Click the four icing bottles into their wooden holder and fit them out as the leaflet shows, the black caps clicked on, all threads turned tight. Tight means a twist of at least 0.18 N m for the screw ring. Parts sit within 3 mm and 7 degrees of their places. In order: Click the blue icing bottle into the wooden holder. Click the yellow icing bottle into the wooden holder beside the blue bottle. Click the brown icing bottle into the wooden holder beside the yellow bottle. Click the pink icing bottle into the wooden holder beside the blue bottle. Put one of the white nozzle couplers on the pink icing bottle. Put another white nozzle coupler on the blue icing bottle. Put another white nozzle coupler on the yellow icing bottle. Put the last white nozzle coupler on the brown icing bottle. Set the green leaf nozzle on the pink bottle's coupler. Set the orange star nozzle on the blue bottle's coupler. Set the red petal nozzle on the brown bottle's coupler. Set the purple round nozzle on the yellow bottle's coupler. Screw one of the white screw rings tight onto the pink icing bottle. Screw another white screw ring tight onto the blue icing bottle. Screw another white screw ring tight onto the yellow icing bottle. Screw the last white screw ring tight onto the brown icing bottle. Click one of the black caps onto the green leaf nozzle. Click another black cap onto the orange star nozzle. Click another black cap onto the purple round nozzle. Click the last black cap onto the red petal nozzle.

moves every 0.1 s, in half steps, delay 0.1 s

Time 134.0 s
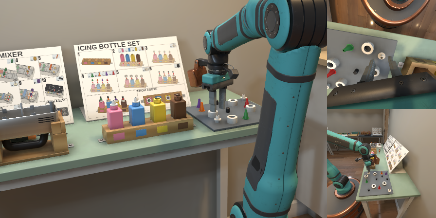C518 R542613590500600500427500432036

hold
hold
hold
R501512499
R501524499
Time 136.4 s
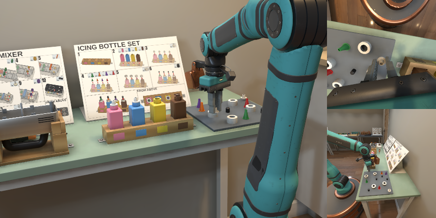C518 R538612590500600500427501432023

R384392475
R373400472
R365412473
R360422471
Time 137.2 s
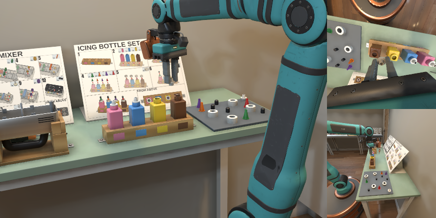C518 R500584582501600501427501432023

R460530490
R483534495
R494528497
R500524497
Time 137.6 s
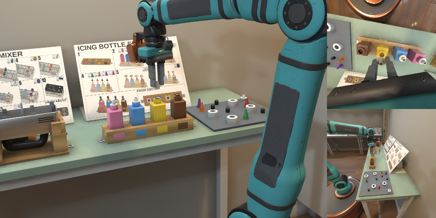C518 R490588580500600500427501432023

R501518499
R501512499
hold
R501502499
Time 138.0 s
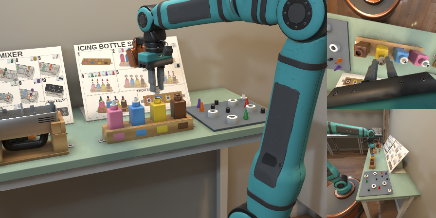C518 R490591580500600500427500432023

hold
hold
hold
R501506499
R501516499
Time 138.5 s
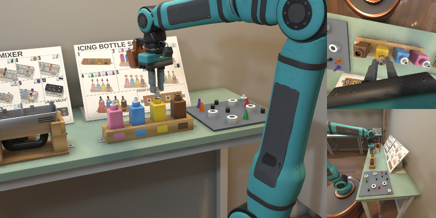C518 R490592580500600500427500432023

R501522499
R501522499
R501518499
R501516499
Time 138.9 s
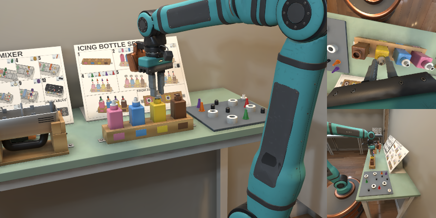C518 R490595580500600500427500432023

R501516499
R501514499
hold
hold
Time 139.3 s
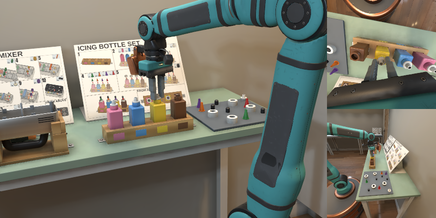C518 R490598580500600500427500432023

hold
R501500499500500500510
hold
hold
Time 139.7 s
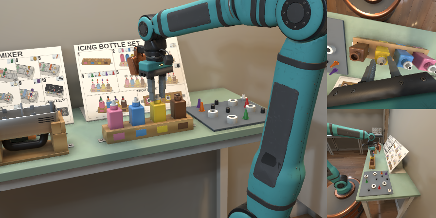C518 R490598580500600500427500432033

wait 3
R501478499
R506462503
R526450519500502500500
R553454543500506500500
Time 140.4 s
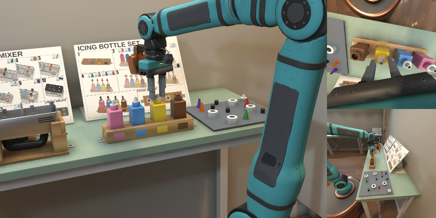C518 R490596580500600500427500432033

R586468572500510500500
R612482593500514500500
R630496607500518500500
R639504612501518499500
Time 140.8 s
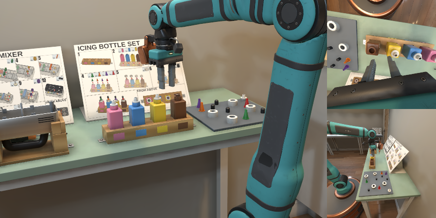C518 R504590592500600500423500436033

R642512615501518499500
R642516615501518499503
R642520615501518499500
R639524615501518499500
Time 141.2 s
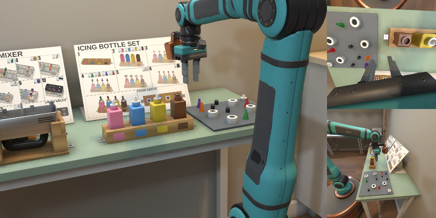C518 R523592607499600500418499443036

R640528614501518496500
R640530614501520496500
R639532615501520496500
R637536614501518499500
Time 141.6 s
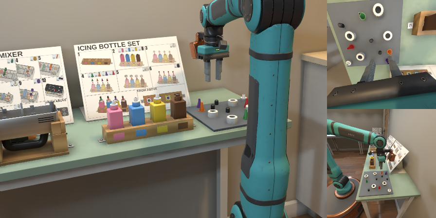C518 R547596628499600500412499453036

R633542610501518499500
R626546603501516499500
R605550584501514499500
R580548564501510499500
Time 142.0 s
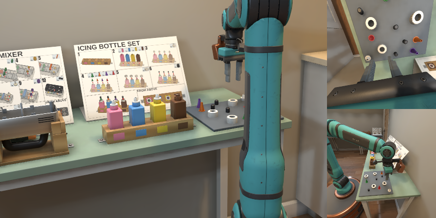C518 R566602643499600500408499461036

R548544536
R523536516
R507530504
R501522499
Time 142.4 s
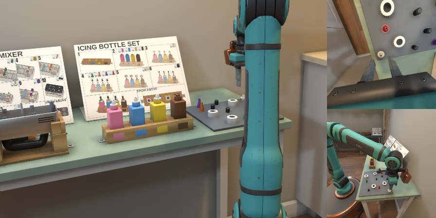C518 R576610652499600500406499465036

R501518499
R500512497
hold
hold
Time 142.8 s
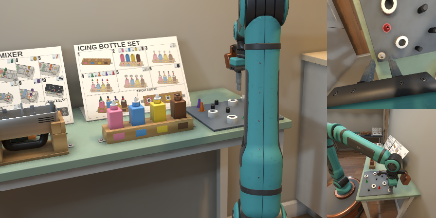C518 R576613652500600500406500465036

hold
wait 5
R497510497
R497522497
R497534497
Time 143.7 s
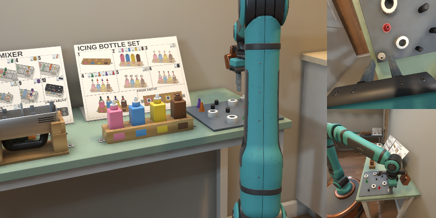C518 R576615652500600500406500465036

R500538497
R500534497
R500526497
R500514497
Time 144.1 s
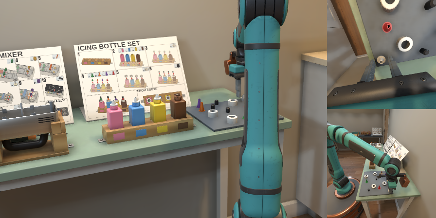C518 R576621652500600500406500465036

hold
hold
R501498499500500500464
hold
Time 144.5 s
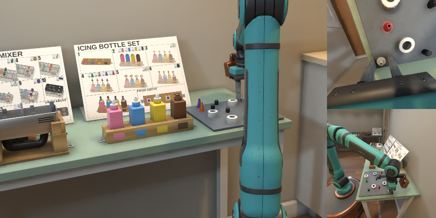C518 R576622652500600500406500465036

hold
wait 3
R494482492
R485466484
R460444460
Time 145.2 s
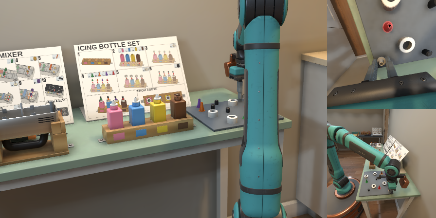C518 R576621652500600500406500465023

R435432437
R412426413
R396424398
R388428388
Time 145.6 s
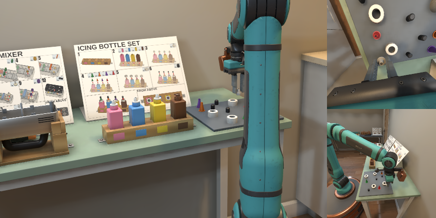C518 R565611642500600500406500465023

R384428387
R384432384
R381434384
R380438383
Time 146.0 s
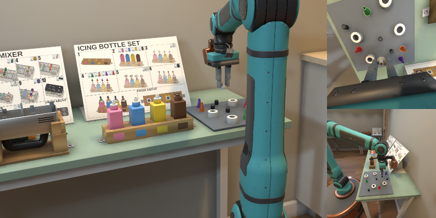C518 R547600625501600501406501465023

R381440381
R381444381
R381446381
R382454386
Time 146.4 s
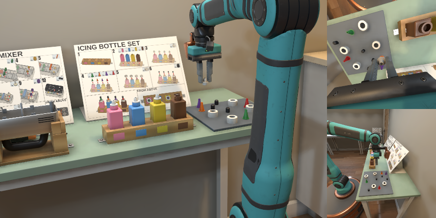C518 R528591606501600501406501465023

R390464392
R409482410
R432498432
R460514458
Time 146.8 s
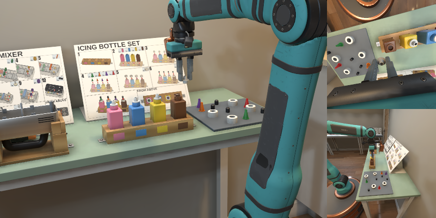C518 R513586592501600501406501465023

R481522479
R494524492
R500522497
R499518499
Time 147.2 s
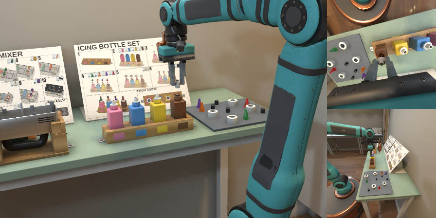C518 R508589587500600500406500465023

R500512500
hold
R501502499
hold
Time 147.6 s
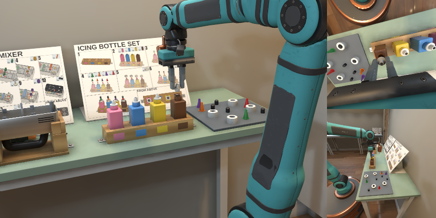C518 R507592587500600500406500465023

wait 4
R503498500
hold
hold
hold
R501508499
R501516499
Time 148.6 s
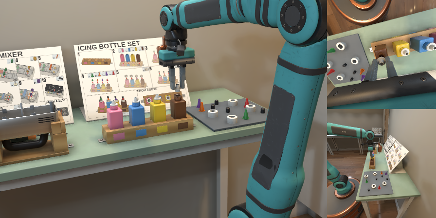C518 R508592587500600500406500465023

R501522499
R501522499
R501520499
R501518499
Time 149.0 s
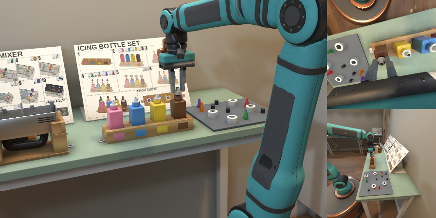C518 R508595587500600500406500465023

R501516499
R501512499
hold
R501502499
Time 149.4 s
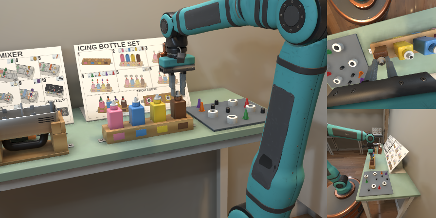C518 R508598587500600500406500465023

hold
hold
R501500499500500500510
hold
R501500499
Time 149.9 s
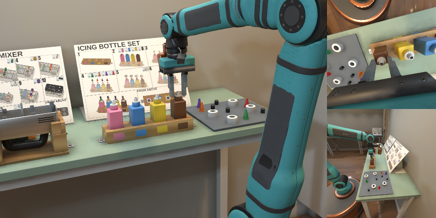C518 R508598587500600500406500465033

hold
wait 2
R501478499
R506460500
R527450503
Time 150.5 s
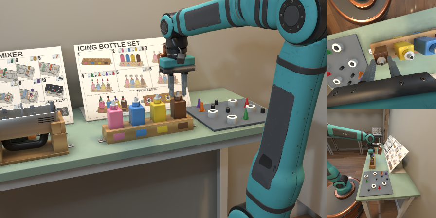C518 R508597587500600500406500465033

R557454509
R597474516
R628494521
R650516524
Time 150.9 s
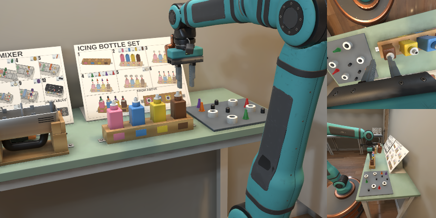C518 R520591589499600500406499465033

R658530527501500499490
R660540528
R660546528
R654554525
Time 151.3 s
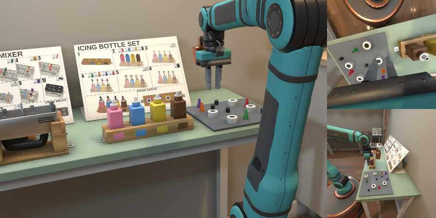C518 R541596593499600500406499465023

R644558524500500497500
R620560518
R590556515
R554548506
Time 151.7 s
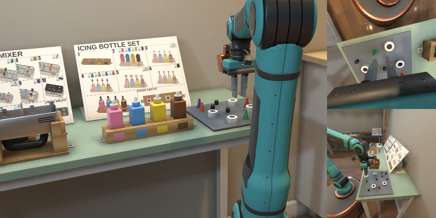C518 R563605597499600500406499465023

R527540503
R510530498
R503524500
R501518499
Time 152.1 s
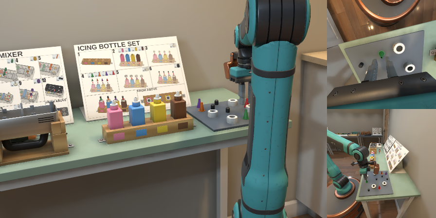C518 R568611598500600500406500465023

R500512500
hold
R500502497
hold
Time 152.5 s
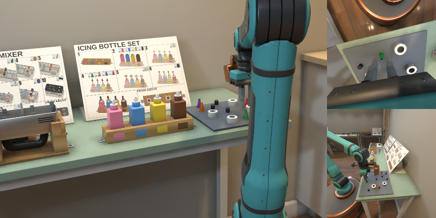C518 R568613598500600500406500465023

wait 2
R501508499
R501516499
R501524499
R501522499
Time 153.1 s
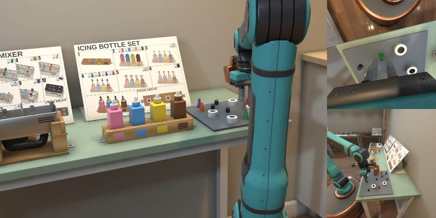C518 R568615598500600500406500465023

R500516497
hold
hold
R500498500500500500477
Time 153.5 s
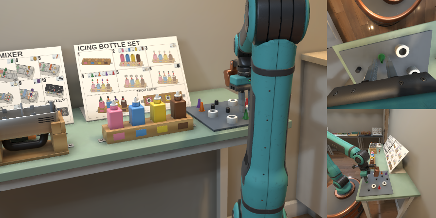C518 R568618597500600500406500465023

hold
hold
hold
hold
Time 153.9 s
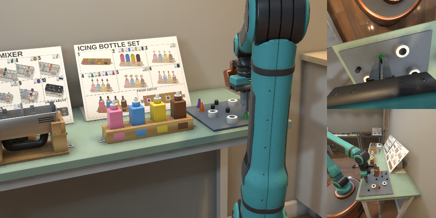C518 R568618598500600500406500465007

hold
R500480497
R496462496
R475446488
R448442476
R411440464
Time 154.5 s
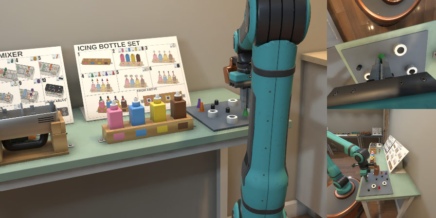C518 R567614597500600500406500465007

R381436452
R359434446
R351436443
R348438443
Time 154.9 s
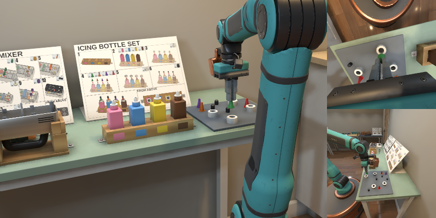C518 R551604591501600500406501465007

R346440442
R345442444
R342444444
R341446445
